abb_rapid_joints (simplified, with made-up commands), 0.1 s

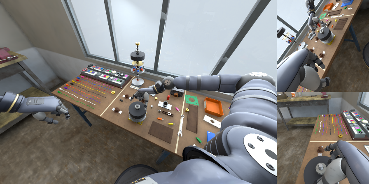R joints 87 72 -107 114 123 -28 0, 452 -177 926, -27 58 -77, 89 45 3, 71, tips 15 -11 123, 15 105 124, 6 44 74, -10 40 66, -21 39 59. L joints 106 65 -101 114 120 -61 -40, 441 191 1023, 0 0 -100, -13 99 0, 14, tips 15 -26 125, 15 -68 126, 6 -44 74, -10 -40 66, -22 -39 59. Torso joints 674. Base. Head -24 45. Camera 124 -33 1388, 65 -29 -71, -41 -91 0
T_ROB_R: MoveAbsJ [86.8,72.2,-107.0,113.9,122.7,-27.6,-0.1], v10, fine, tool0;
T_ROB_R: g_MoveTo 70.7;
T_ROB_R: Set_thumb [14.8,-11.4,123.3];
T_ROB_R: Set_index [14.7,104.9,123.9];
T_ROB_R: Set_middle [6.0,43.6,73.9];
T_ROB_R: Set_ring [-9.6,40.1,65.7];
T_ROB_R: Set_little [-21.2,39.0,59.4];
T_ROB_L: MoveAbsJ [105.6,64.9,-100.7,114.2,120.0,-60.7,-39.9], v10, fine, tool0;
T_ROB_L: g_MoveTo 14.2;
T_ROB_L: Set_thumb [15.0,-26.4,124.6];
T_ROB_L: Set_index [15.1,-67.5,125.5];
T_ROB_L: Set_middle [6.2,-43.6,74.3];
T_ROB_L: Set_ring [-9.7,-40.2,65.9];
T_ROB_L: Set_little [-21.5,-39.4,59.5];
Set_torso [673.8];
Set_base [0.0,0.0,0.0];
Set_head [-24.0,45.0];

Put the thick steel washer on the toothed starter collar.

T_ROB_R: MoveAbsJ [86.9,72.3,-106.9,113.9,122.6,-27.7,0.0], v10, fine, tool0;
T_ROB_R: g_MoveTo 66.3;
T_ROB_R: Set_thumb [14.8,-8.7,124.2];
T_ROB_R: Set_index [14.7,97.0,125.8];
T_ROB_R: Set_middle [6.0,43.6,74.0];
T_ROB_R: Set_ring [-9.7,40.2,65.7];
T_ROB_R: Set_little [-21.0,39.0,59.4];
T_ROB_L: g_MoveTo 14.0;
T_ROB_L: Set_thumb [15.1,-26.2,124.6];
T_ROB_L: Set_index [15.0,-67.3,125.5];
T_ROB_L: Set_middle [6.5,-43.1,74.5];
T_ROB_L: Set_ring [-9.7,-39.8,65.4];
T_ROB_L: Set_little [-21.5,-39.4,59.4];
